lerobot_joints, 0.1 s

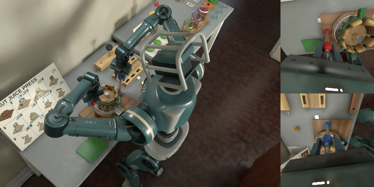R joints 112 28 -115 119 -80 69 161, 362 -81 216, 1 0 -100, -97 -24 -1, 40. L joints 108 44 -112 124 -84 75 58, 362 153 217, 1 -1 -100, -31 -95 0, 29. Torso joints 455. Base. Camera -175 659 1395, 26 -50 -82, -80 -59 11
{"right_j1.pos": 111.8, "right_j2.pos": 28.2, "right_j3.pos": -114.5, "right_j4.pos": 118.9, "right_j5.pos": -79.5, "right_j6.pos": 69.1, "right_j7.pos": 160.8, "right_grip.pos": 37, "left_j1.pos": 108.5, "left_j2.pos": 44.4, "left_j3.pos": -111.8, "left_j4.pos": 124.4, "left_j5.pos": -84.1, "left_j6.pos": 75.2, "left_j7.pos": 58.4, "left_grip.pos": 27, "t1.pos": 455.2, "forward.pos": 0.0, "left.pos": 0.0, "turn_left.pos": 0.0}

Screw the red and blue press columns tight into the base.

{"right_j1.pos": 110.3, "right_j2.pos": 29.0, "right_j3.pos": -113.1, "right_j4.pos": 119.1, "right_j5.pos": -80.5, "right_j6.pos": 70.4, "right_j7.pos": 138.5, "right_grip.pos": 37, "left_j1.pos": 107.7, "left_j2.pos": 44.4, "left_j3.pos": -111.2, "left_j4.pos": 124.5, "left_j5.pos": -85.0, "left_j6.pos": 75.7, "left_j7.pos": 30.3, "left_grip.pos": 18, "t1.pos": 455.6, "forward.pos": -0.1, "left.pos": -0.1, "turn_left.pos": 0.0}
